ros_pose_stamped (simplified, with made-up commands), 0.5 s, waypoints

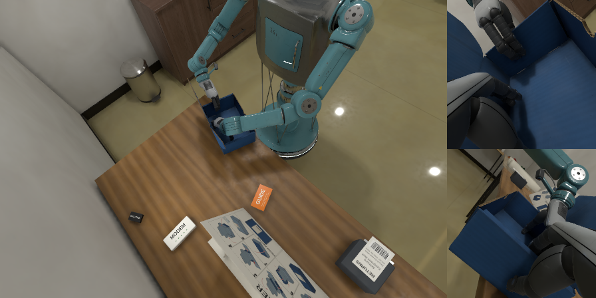R 460 -109 41, 9 25 -96, 33 91 26, 13, tips 13 34 125, 18 61 124, 5 62 123. L 530 20 16, 1 -2 -100, 0 100 -2, 96, tips 16 8 123, 21 -104 125, 4 -106 125. Base. Camera 821 547 960, -21 -43 -88, -74 66 -14
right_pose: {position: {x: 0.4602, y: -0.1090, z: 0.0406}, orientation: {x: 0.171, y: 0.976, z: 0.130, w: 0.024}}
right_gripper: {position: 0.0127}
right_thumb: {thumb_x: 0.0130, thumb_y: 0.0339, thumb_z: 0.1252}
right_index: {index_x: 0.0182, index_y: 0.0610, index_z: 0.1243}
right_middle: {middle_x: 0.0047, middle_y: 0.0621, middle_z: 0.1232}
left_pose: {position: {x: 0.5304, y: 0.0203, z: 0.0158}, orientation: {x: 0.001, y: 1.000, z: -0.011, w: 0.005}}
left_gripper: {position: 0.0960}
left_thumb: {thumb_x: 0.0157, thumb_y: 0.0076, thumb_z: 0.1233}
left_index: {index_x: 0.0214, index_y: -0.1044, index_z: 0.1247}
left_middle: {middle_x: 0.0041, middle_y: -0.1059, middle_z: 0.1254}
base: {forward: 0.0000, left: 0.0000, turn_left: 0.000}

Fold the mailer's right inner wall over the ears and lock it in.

right_pose: {position: {x: 0.4622, y: -0.1082, z: 0.0370}, orientation: {x: 0.173, y: 0.985, z: 0.001, w: -0.001}}
right_gripper: {position: 0.0000}
right_thumb: {thumb_x: 0.0198, thumb_y: 0.0761, thumb_z: 0.1031}
right_index: {index_x: 0.0200, index_y: 0.0377, index_z: 0.1143}
right_middle: {middle_x: 0.0045, middle_y: 0.0536, middle_z: 0.1198}
left_pose: {position: {x: 0.5296, y: 0.0229, z: 0.0094}, orientation: {x: -0.006, y: 1.000, z: 0.000, w: 0.001}}
left_thumb: {thumb_x: 0.0156, thumb_y: 0.0072, thumb_z: 0.1238}
left_index: {index_x: 0.0214, index_y: -0.1062, index_z: 0.1247}
left_middle: {middle_x: 0.0038, middle_y: -0.1031, middle_z: 0.1267}
base: {forward: -0.0007, left: 0.0006, turn_left: 0.000}
